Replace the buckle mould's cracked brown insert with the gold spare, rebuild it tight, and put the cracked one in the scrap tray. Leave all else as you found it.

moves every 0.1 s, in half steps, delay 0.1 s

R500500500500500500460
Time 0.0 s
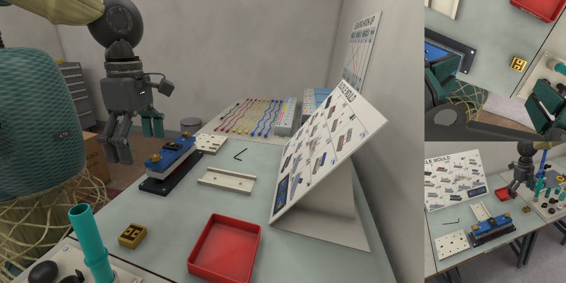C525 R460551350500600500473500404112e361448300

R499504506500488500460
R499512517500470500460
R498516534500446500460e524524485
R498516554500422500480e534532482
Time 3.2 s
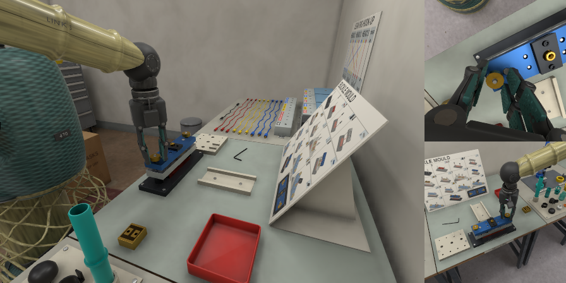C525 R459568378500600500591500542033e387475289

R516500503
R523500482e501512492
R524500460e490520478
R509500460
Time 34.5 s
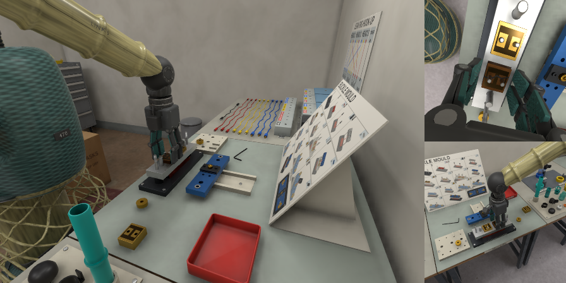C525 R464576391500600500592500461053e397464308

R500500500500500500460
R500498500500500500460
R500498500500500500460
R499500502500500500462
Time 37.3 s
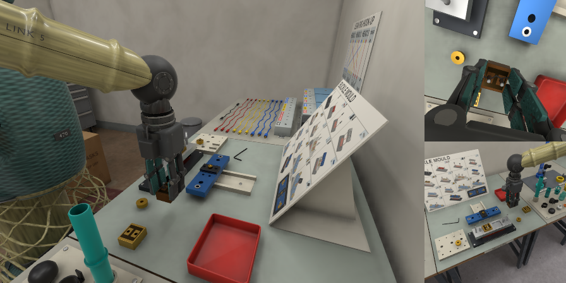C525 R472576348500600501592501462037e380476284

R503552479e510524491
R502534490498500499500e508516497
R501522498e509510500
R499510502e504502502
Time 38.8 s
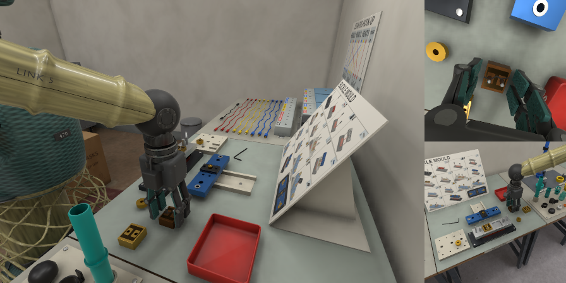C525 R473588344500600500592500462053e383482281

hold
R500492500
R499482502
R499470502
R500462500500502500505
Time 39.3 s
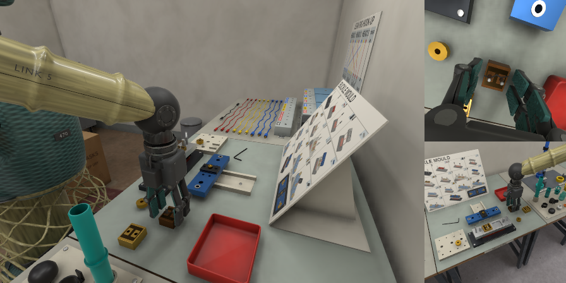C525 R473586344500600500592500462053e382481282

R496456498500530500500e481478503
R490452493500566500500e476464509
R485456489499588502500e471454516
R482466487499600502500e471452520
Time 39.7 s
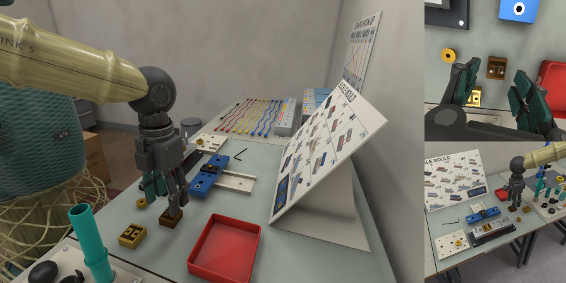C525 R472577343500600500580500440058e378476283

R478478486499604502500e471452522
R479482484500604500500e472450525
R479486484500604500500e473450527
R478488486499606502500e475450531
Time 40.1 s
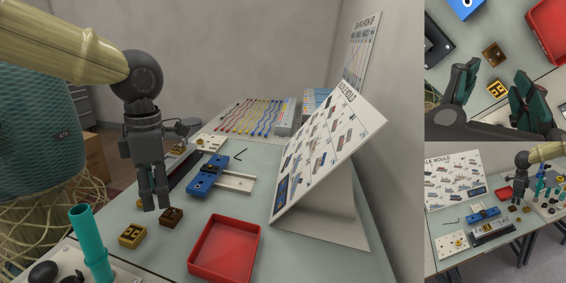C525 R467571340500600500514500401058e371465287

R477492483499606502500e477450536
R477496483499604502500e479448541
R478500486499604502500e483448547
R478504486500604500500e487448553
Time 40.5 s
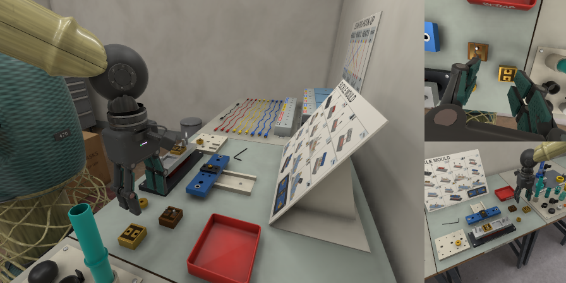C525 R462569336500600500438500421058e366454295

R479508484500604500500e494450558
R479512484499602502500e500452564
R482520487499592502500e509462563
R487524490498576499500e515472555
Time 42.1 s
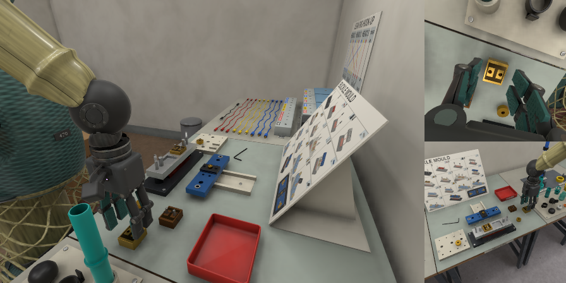C525 R455582331500600500407500536053e373440318

R500522500e514506502
R499510502e506502501
Re503500499
R500500500
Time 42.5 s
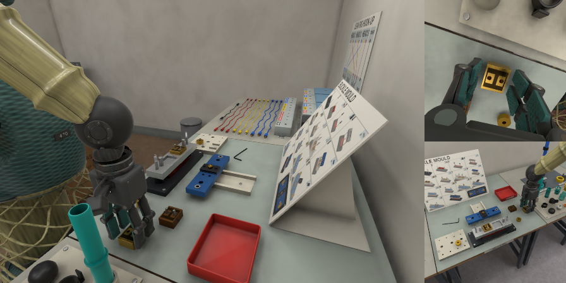C525 R455588331500600500407500536053e376442318

R500500500498500499460
R500500500498500499460
R499498502500500500460
R500500500500500500463
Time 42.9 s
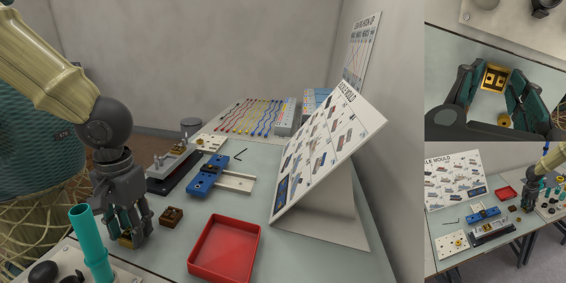C525 R455588331500600500407500536037e376441318

hold
hold
R501490503
R502478505500494500500
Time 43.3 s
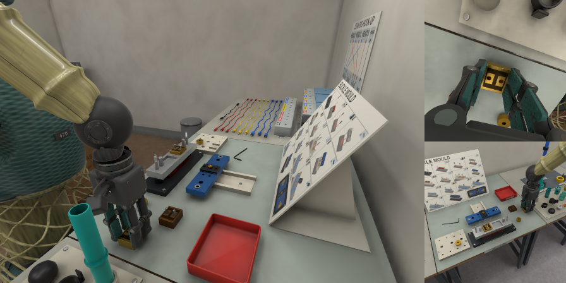C525 R455588331500600500407500536037e376441318

R507456518500464500500e469502471
R513440534500430500500
R518442548502408501500
R524452563502398501500e494530449
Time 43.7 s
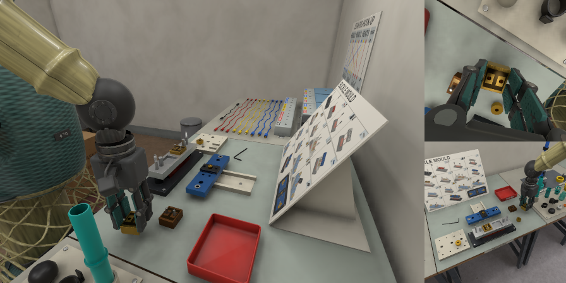C525 R457579334500600499400500508037e371442314

R528462569500396500500e510536454
R528464569503396499500e518538464
R526468570503396499500e526538470
R527472573503396499500e534538478
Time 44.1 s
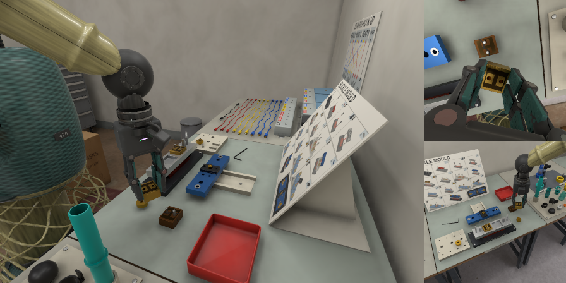C525 R463570349500600500424500435037e372448305

R527476573501396498500e541538486
R527478571501396498500e546540490
R527480571502396501500e548540495
R527486571502394501500e552540501
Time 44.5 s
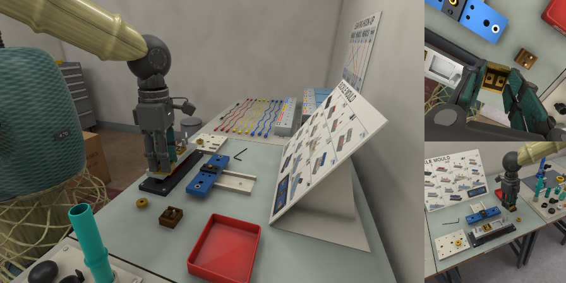C525 R469565365500600500495500400037e381456301

R526492570501396498500e553540504
R524498565501400498500e552540506
R520506553503410499500e548540506
R515514540503426499500e538536504
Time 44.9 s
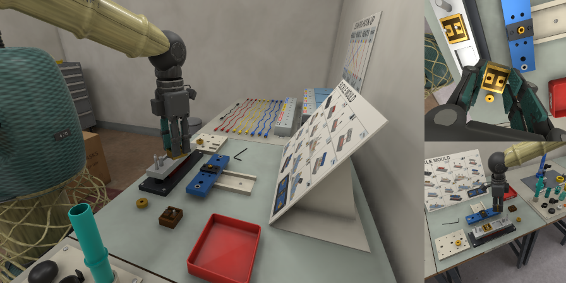C525 R475563380500600499568500426037e393465303

R508516526501450498500e526528501
R501514512500470500500e516518498
R500508504500486500500
hold
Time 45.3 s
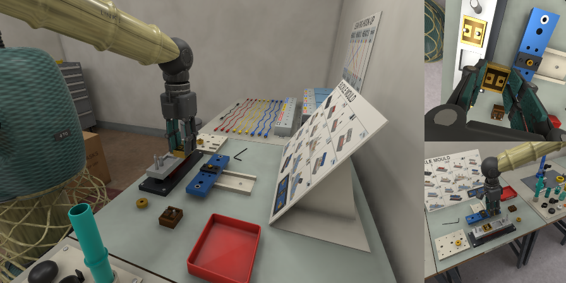C525 R477566386500600500592500460037e399472303

hold
hold
hold
R482504507
R462510516
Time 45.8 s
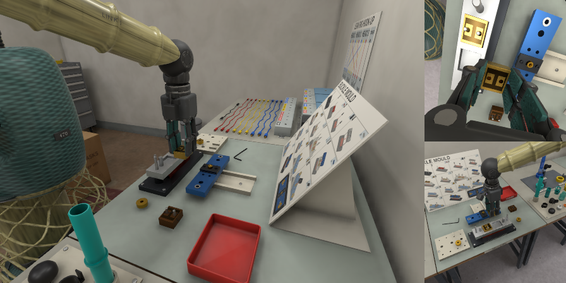C525 R477567386500600500592500461037e399472303

R451512522
R448514523501500498500e488494492
R461512518506500485500
R476506509511500474500
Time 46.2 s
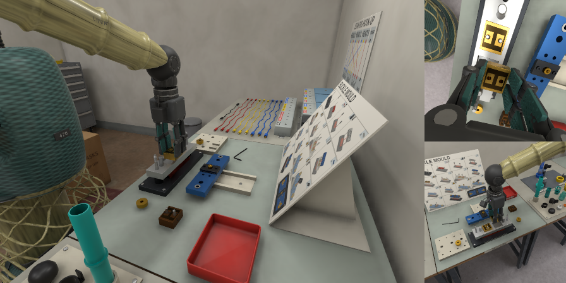C525 R467570390501600500592499461037e397470303

R488506503511500481500
R495510502
R495510498
R489502495499500502500
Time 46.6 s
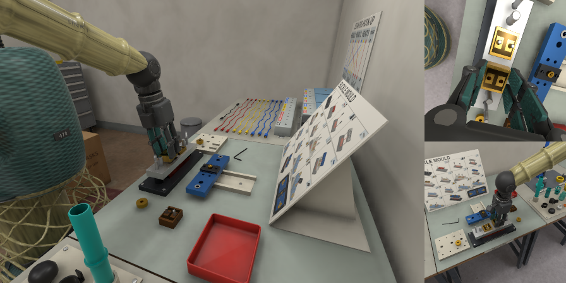C525 R464573391514599506592490461037e392469298

R493502497496500509500
R499506502492500518500
R502508505491500520500
R503508503494500515500
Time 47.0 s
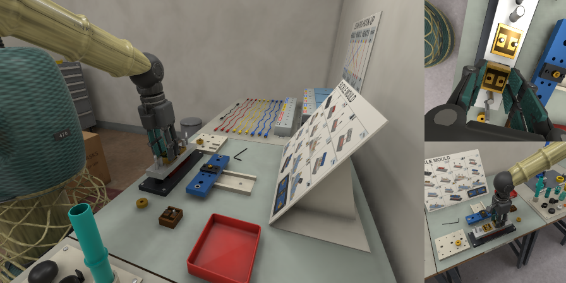C525 R464574391507600503592494462037e394469300

R503508503498500510500
R503508503
R501506503
hold
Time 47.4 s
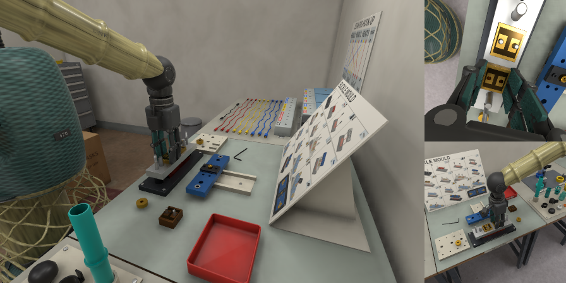C525 R464576391499600500592501462037e399470303

hold
hold
R500498500500500500500
hold
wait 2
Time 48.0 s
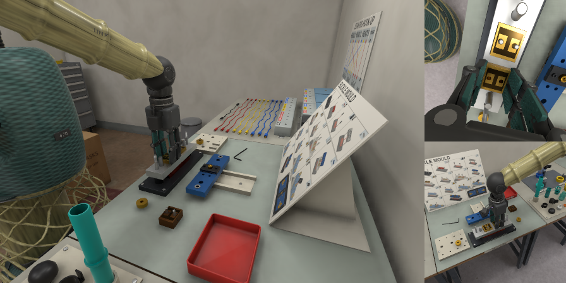C525 R464576391500600500592500462037e399470304

R501500503500500500514
hold
R500500500
hold
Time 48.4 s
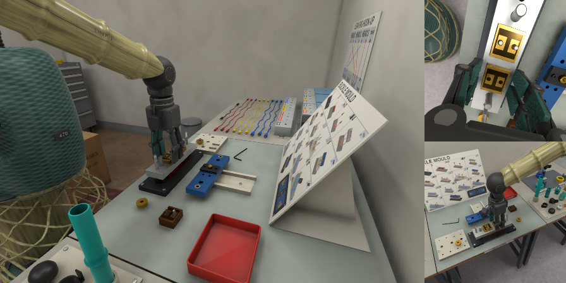C525 R465576391500600500592500462052e399470304

R500494500
R499480502
R502460496500506500500
R503434484500522500500e466474492
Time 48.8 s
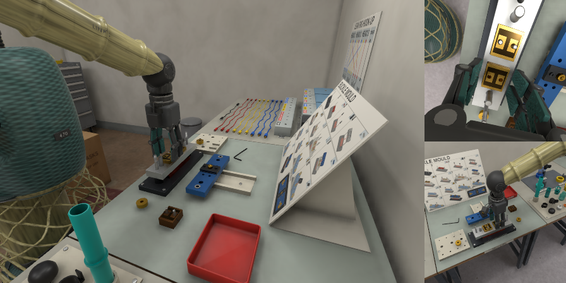C525 R464573391500600500592500461052e398469304

R507426464500544500500e452468485
R513446431500568500500e445468480
R521476404500588500500e445476476
R522506392499596502500e453484477
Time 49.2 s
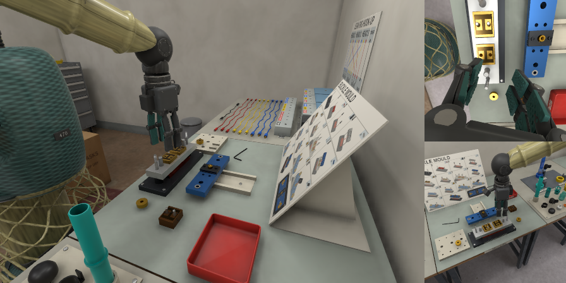C525 R467560380500600501569500428052e388463301

R521530389499596502500e464492482
R522542392497592501500e475494487
R520548402497586501500e486498492
R515548417498576499500e493498497
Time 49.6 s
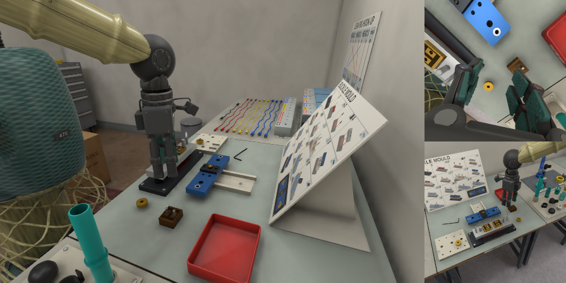C525 R471567356500600501504501400052e380461296

R512540439498560499500e499498502
R507526466498540499500e504496506
R505516485498522499500e505496509
R502508495498510499500e504496506
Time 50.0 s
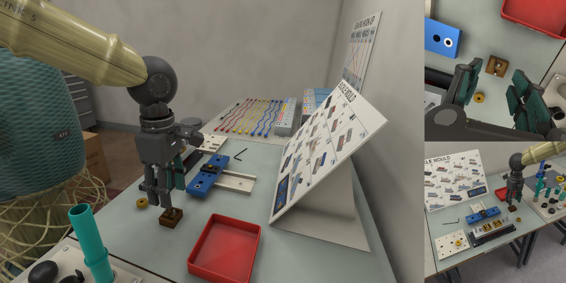C525 R473574344500600501464501407052e379461295

Re501500503
hold
hold
hold
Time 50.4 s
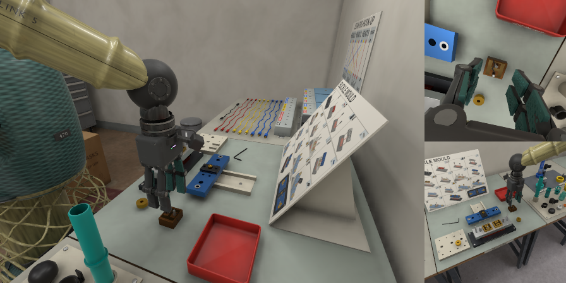C525 R473575344500600500461500408052e379461296

hold
R499514502500500500470
R499530502
R499538502
R499534502
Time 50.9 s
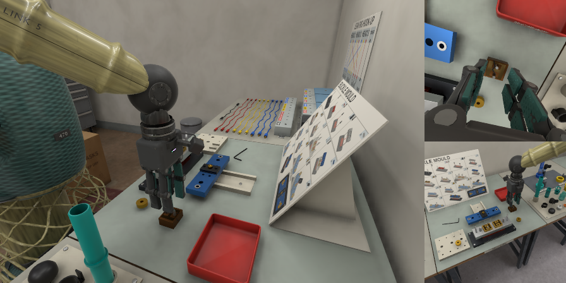C525 R473578344500600500462500408025e381461296

R499528502e514512498
R500520500e512512497
R500510500e507506499
hold
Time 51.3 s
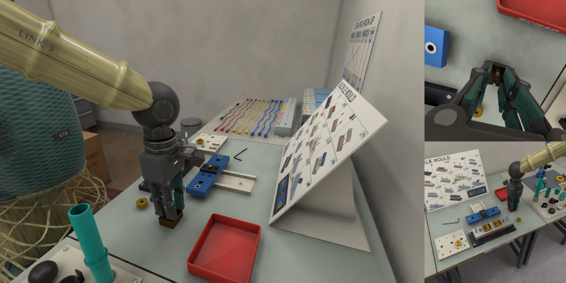C525 R473585344500600500461500408022e384464296

hold
R500500500500498500478
hold
hold
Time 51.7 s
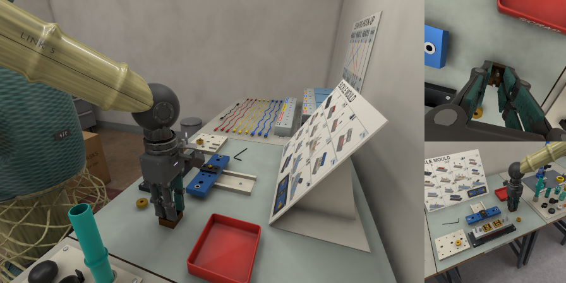C525 R473585344500600500462500407020e384464296

hold
hold
hold
R500490500
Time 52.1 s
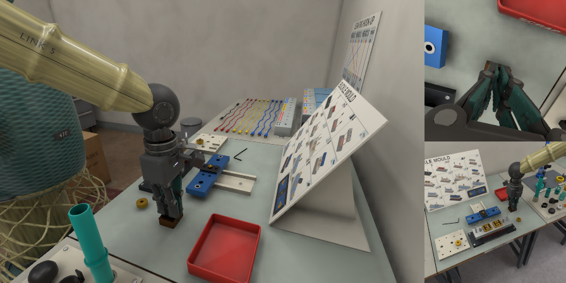C525 R473585344500600500462500407005e384464296

R500478500
R500472500
R499470506
R500460529e495482515
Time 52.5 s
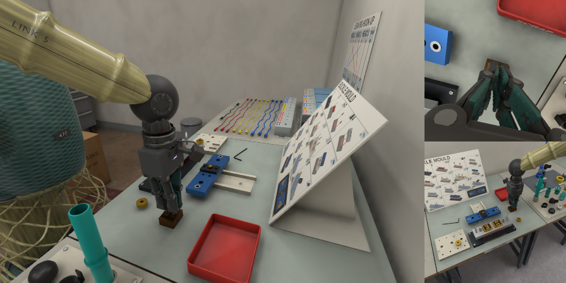C525 R473581344500600500462500407005e382462296

R501450557e502476529
R499448587e513468545
R499454607e522466558
R501462612e529470563
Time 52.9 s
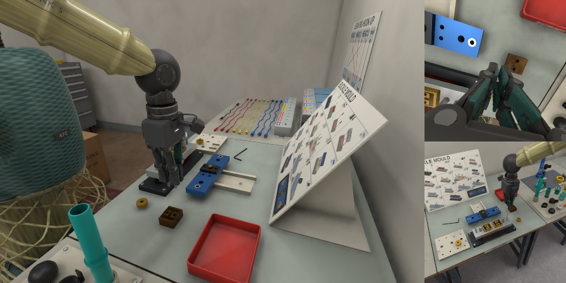C525 R473570358500600500462500407005e383457302

R500468609e527476562
R498474598502502501500e523480556
R499478581e521484547
R501486553e515490531
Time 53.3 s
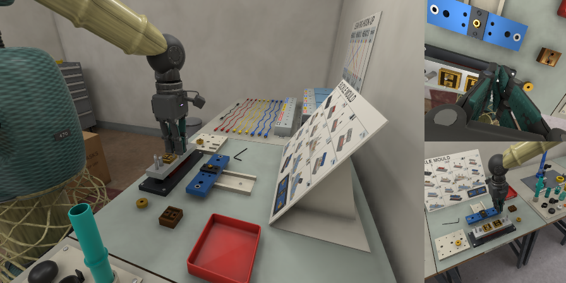C525 R473564381500600499462500408005e388451317

R500492530e509496515
R500496515
hold
hold
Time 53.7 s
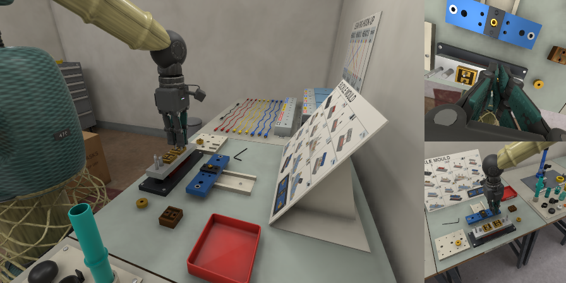C525 R473562387500600500462500408005e391449321

hold
R479510508
R459520519
R456524520
R464524517e498498505
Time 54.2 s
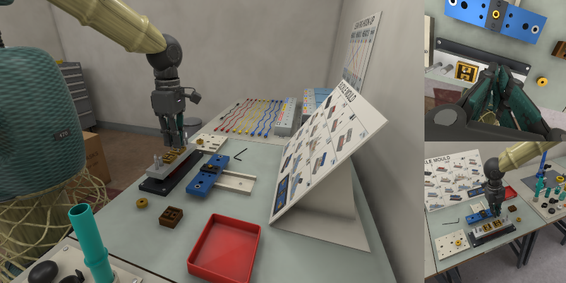C525 R469564389500600500462500408005e390447322

R481522509e504504500
R494516504e506504501
R499512502e506504501
R500510500
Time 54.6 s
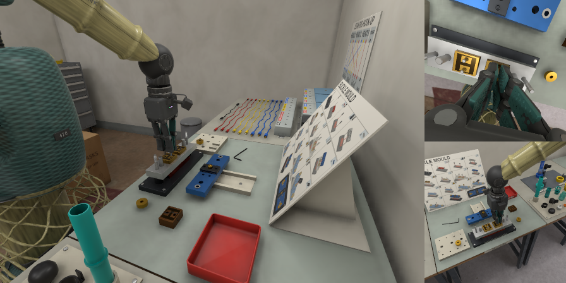C525 R464569391500600500461500408005e390447323

hold
hold
hold
R499500502
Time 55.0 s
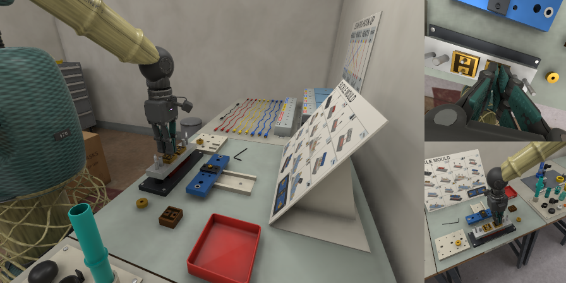C525 R464570391500600500461500408005e390448323

hold
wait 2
R499510502
R499520502
hold
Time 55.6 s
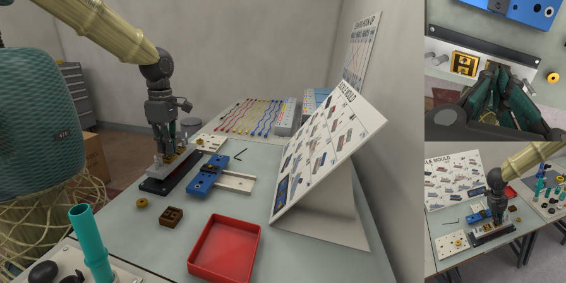C525 R464571391500600500462500408005e391448324

R500504500
hold
hold
R500500500500500500514
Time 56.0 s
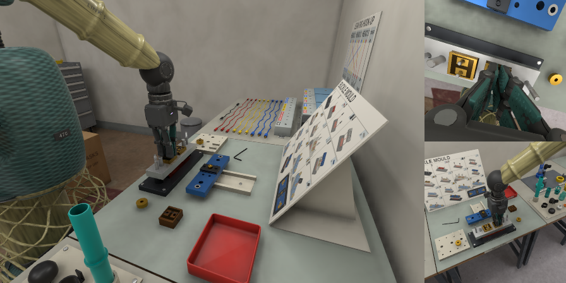C525 R464573391500600500462500408005e392448324

hold
hold
hold
R501490503
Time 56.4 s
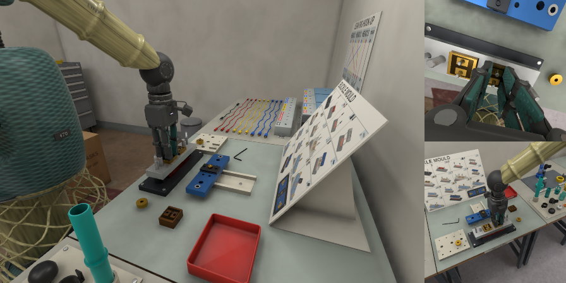C525 R464573391500600500462500408020e392448324

R501476503
R500462500e484492493
R500452500e479490488
R508452497500486500540e486498483
